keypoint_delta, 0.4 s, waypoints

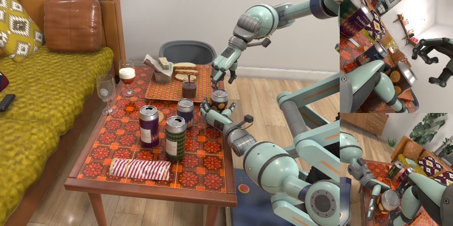R 195 470 793, 0 100 1, -79 1 -61, 38, tips 15 10 113, 15 83 114, 6 43 74, -10 40 66. L 194 553 805, 26 0 96, 96 -1 -26, 92, tips 15 7 125, 21 -100 125, 4 -100 125, -13 -101 122. Camera 641, 1 60 80, 100 -1 0

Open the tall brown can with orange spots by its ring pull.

R501501501498501498498500499t500500500i500500500m500500500r500500500 L501500501495500502504500499t500500500i500501500m500500500r500499500
